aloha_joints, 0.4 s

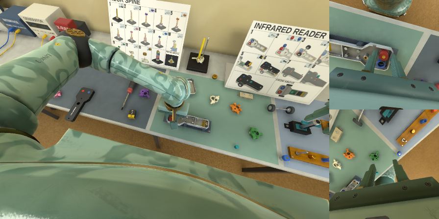R joints 107 84 -105 119 -123 103 -143, 374 -410 996, -1 0 -100, -56 -83 0, 44. L joints 80 19 -107 110 93 -89 122, 348 40 837, 0 0 -100, 0 100 0, 34. Torso joints 347. Base. Camera 124 16 1362, 43 11 -90, 25 -97 0
[1.393, 0.332, -1.869, 1.913, 1.625, -1.555, 2.129, 0.31, 1.865, 1.467, -1.839, 2.070, -2.153, 1.797, -2.503, 0.40, 0.347, 0.000, 0.000, 0.000]

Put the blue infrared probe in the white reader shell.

[1.449, 0.339, -1.853, 1.956, 1.689, -1.582, 2.155, 0.31, 1.694, 1.651, -1.946, 2.156, -2.216, 1.512, -2.447, 0.40, 0.347, 0.000, 0.000, 0.000]
